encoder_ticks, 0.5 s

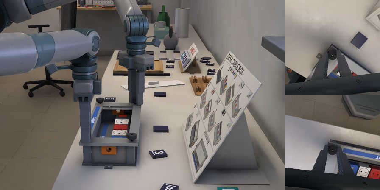R joints 93 60 -95 125 -91 87 -119, 488 -306 84, 0 0 -100, -7 100 0, 26. L joints 110 13 -121 93 -70 64 116, 611 30 84, 0 0 -100, 71 -70 0, 24. Torso joints 599. Base. Camera 672 -1435 533, -3 96 -28, 100 3 0
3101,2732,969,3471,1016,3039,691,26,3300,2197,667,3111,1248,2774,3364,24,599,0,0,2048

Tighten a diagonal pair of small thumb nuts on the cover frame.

3096,2732,972,3470,1014,3039,1509,0,3249,2223,743,3113,1185,2835,2572,0,601,0,0,2048
